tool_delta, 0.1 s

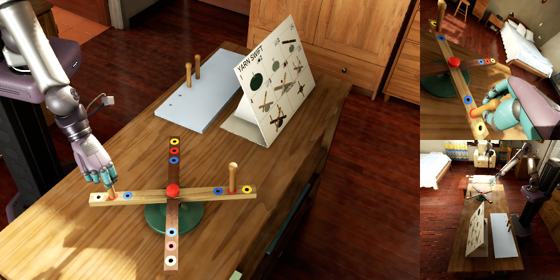R -256 831 705, 6 100 0, 60 -4 -80, 8, tips 13 33 123, 24 56 125, 6 56 125, -10 43 56, -22 42 51. Camera 979, 1 69 72, 100 -2 0

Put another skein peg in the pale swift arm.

R502500498502498500492t502518494i497489496m500492496r500499500l500500500
